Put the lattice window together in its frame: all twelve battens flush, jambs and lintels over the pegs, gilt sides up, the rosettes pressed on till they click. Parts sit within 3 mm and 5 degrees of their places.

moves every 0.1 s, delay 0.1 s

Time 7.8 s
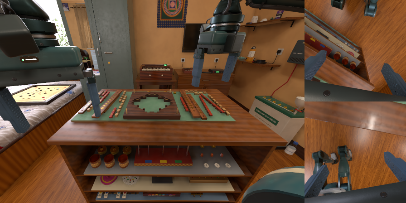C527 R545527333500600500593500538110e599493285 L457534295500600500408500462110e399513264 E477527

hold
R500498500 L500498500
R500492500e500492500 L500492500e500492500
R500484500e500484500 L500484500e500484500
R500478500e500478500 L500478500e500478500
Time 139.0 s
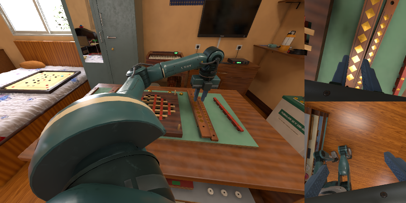C534 R606524184500600500540500408110e560490129 L562581371500600508600500497025e491547359 E566535

L560501495504498499500
L560501495504498499500
L555507497503498499500
L543519501503498500500
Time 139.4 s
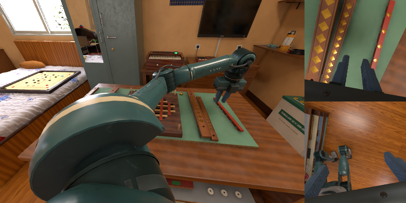C534 R606524184500600500540500408110e560490129 L588582368500599513600500500025e516546352 E566535

L528527504
L513529505
L503521505
L500510504
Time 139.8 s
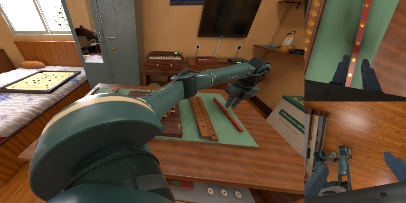C534 R606524184500600500540500408110e560490129 L601591368499599515600501502025e529548343 E566535

hold
hold
hold
L500508501
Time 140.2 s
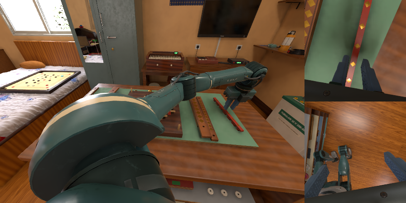C534 R606524184500600500540500408110e560490129 L601594369500599515600500502025e529549343 E566535

L499515502
L499517503
L500515503
L500512502
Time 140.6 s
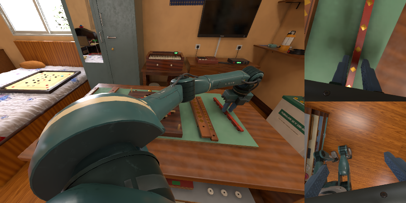C535 R606524184500600500540500408110e560490129 L601599370500599515600500502025e529551343 E566535

L500508501
hold
L500501500
L500500500500500500482
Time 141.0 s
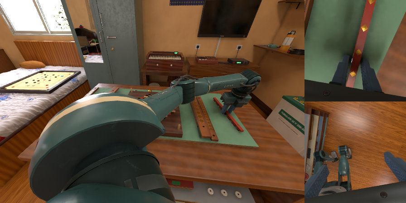C534 R606524184500600500540500408110e560490129 L601602370500599515600500502025e529552343 E566535

hold
hold
hold
hold
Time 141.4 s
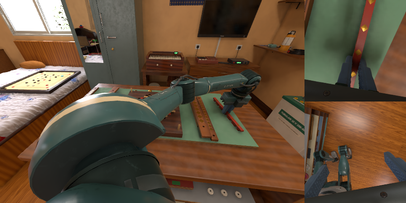C534 R606524184500600500540500408110e560490129 L601602370500599515600500502013e529552343 E566535

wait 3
L500485500
L500470500
L499457500
L494456500
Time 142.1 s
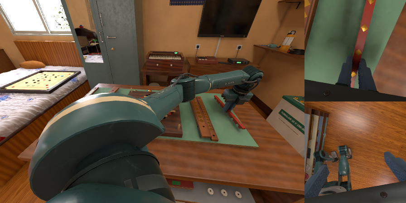C535 R606524184500600500540500408110e560490129 L601596370500599515600500502013e529550343 E566535

L477464501500501499500
L458477503500501498500
L444490504499501497500
L439497504499502497500
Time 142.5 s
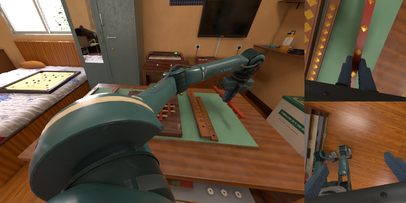C534 R606524184500600501540501408110e560490129 L592581371502599516600498501013e519545350 E566535

L438500503499502498500
L438500503499502498500
L437501503499502498500
L437501503499502498500
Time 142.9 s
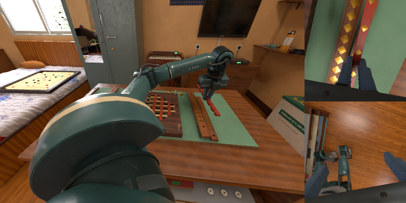C534 R606524184500600501540501408110e560490129 L566580373507598516600493498013e491547359 E566535

L437500503499502498500
L438500503499502497500
L438500503499502497500
L438500503499502498500e435480474
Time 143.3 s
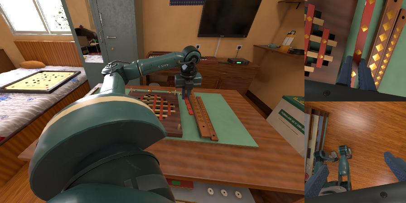C534 R606524184500600501540501408110e560490129 L540580374511598516599489495013e461543357 E566535

L438500503499502498500e439482467
L438500504499502497500e444485462
L439501504499502498500
L443504503499502498500
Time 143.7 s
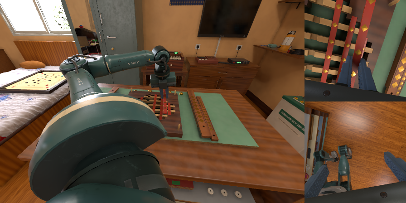C534 R606524184500600501540501408110e560490129 L513580376516598514599485492013e435535344 E566535

L454516502500502498500
L469528502e481500477
L484531501
L495527500
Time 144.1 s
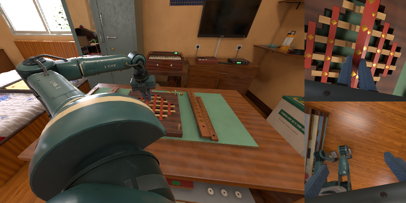C534 R606524184500600501540501408110e560490129 L494586377519597513598482490013e421532330 E566535

L499515500500500500500
L500505500
hold
hold
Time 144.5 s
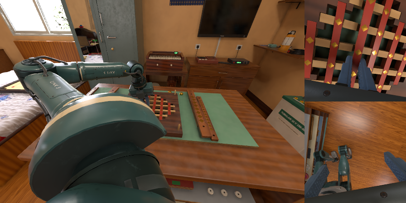C534 R606523184500600500540501408110e560490129 L493593377519597513598482489013e420532329 E566535

L500500500
L500502500
L501504500
L501505500
L500505500
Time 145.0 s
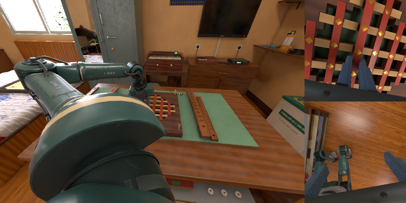C534 R606523184500600500540500408110e560490129 L493595377519597513598482490013e420532329 E566535

L499505500
L500505500
L500503501
L500502501500499500500
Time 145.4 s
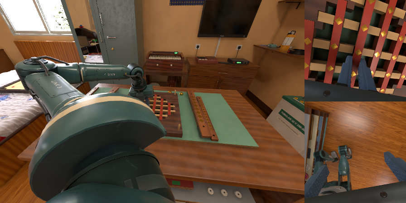C534 R606523184500600500540500408110e560490129 L493597377519597513598482490013e421532329 E566535

hold
L500502500
L499502500500500501500
L498502500501500503500
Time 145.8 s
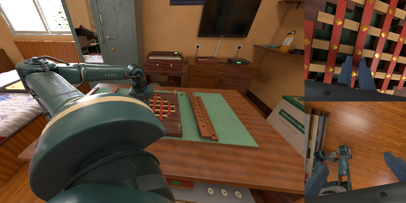C534 R606523184500600500540501408110e560490129 L493597377519597514598482490013e421532330 E566535

L499502500501500507500
L500503500501500510500
L500504500501500510500
L500504500501500509500
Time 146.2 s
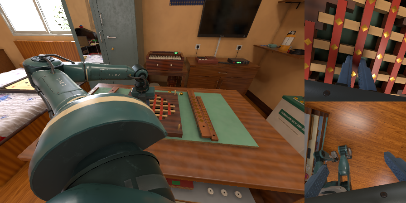C534 R606523184500600500540500408110e560490129 L493598377508598515599493489013e423531333 E566535

L500502500501500505500
hold
hold
L500501500501500500514
L500501500501500500505
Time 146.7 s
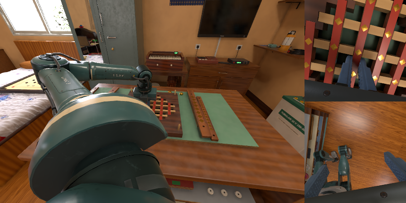C534 R606523184500600500540500408110e560490129 L493599377502599516599499489013e426531336 E566535

hold
hold
L500497500
L500484500
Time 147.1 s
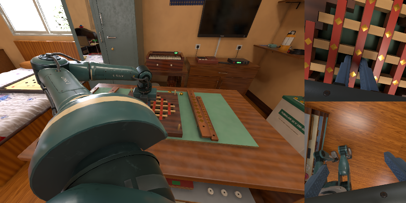C534 R606523184500600500540500408110e560490129 L493599377502599517599500489018e426531335 E566535

L501470500499500500515e497504498
L507461499
L517460498499500500500
L535473496498500501500
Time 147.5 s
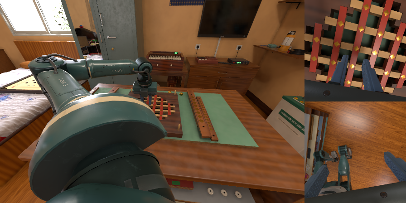C534 R606524184500600500540500408110e560490129 L494589377502599516599499489032e426532335 E566535

L553488494496500501500
L563499493495500501500
L564501492496500500500
L563500492496501500500
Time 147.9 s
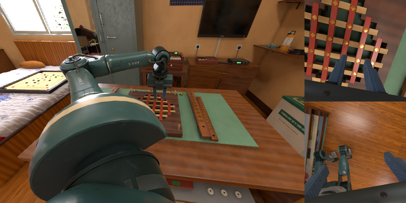C535 R606524184500600500540500408110e560490129 L513581375501599511599500489033e441536348 E566535

L564500492496501500500
L564501492496500500500
L563500492497500500500
L563500492497500500500e564510505
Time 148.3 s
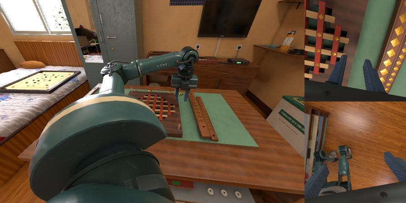C535 R606524184500600500540500408110e560490129 L540582371501600505599500489033e468545359 E566535

L562502493497501500500e563506499
L554512494497501500500e552507495
L541523495498500500500e538508494
L523529498499500500500
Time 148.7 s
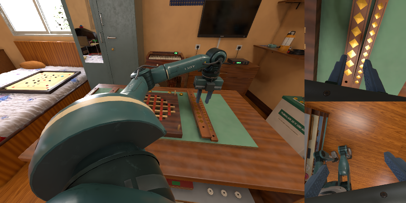C534 R606524184500600500540500408110e560490129 L565584368500600499599500488033e494549359 E566535

L510526500
L502516501
L500506500
L499501500
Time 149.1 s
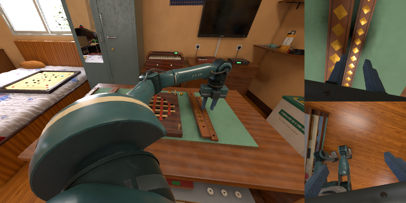C535 R606524184500600500540500408110e560490129 L572593367500600498599500488033e499552357 E566535

hold
L500500500
L504502499
L507504498
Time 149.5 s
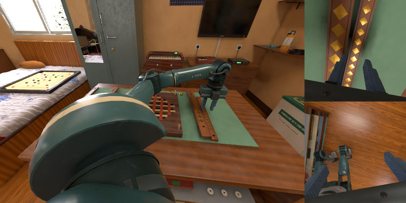C534 R606524184500600500540500408110e560490129 L572593367500600498599500488033e499552357 E566535

L505507499
L501508500
L500510500
L500511500
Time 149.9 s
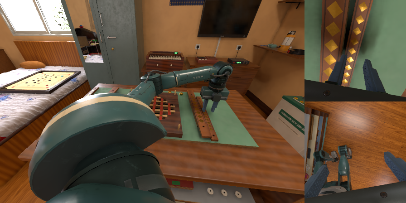C534 R606524184500600500540500408110e560490129 L573596367500600498599500488033e500553357 E566535

L500509500
L500505501
L500503501
L499501500
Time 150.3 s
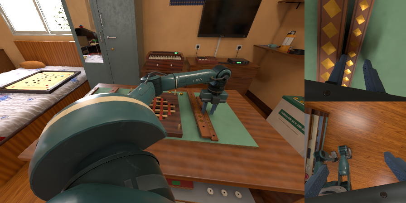C534 R606524184500600500540500408110e560490129 L573599367500600498599500488033e500554357 E566535

L496500500
L492500501
L494500501
hold
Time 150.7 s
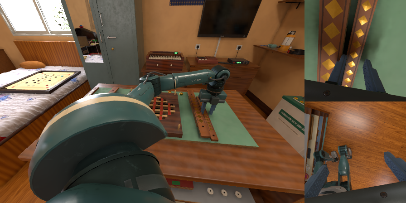C534 R606524184500600500540501408110e560490129 L572600367500600498599500488033e498554357 E566535

L500502500
L500505500
L500506500
L501506500
